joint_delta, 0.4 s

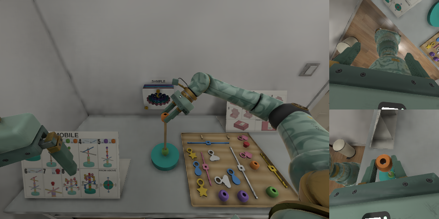R joints 72 64 -59 100 -85 80 -74, 491 -229 302, 13 74 -66, 98 -18 0, 36. L joints 142 36 -106 123 158 -98 109, 326 124 398, 0 0 -100, 0 -100 0, 110. Torso joints 361. Base. Head -27 34. Camera 136 -41 616, 73 -38 -57, -46 -89 0

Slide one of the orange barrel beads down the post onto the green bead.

R503505476502512478496464 B500500500
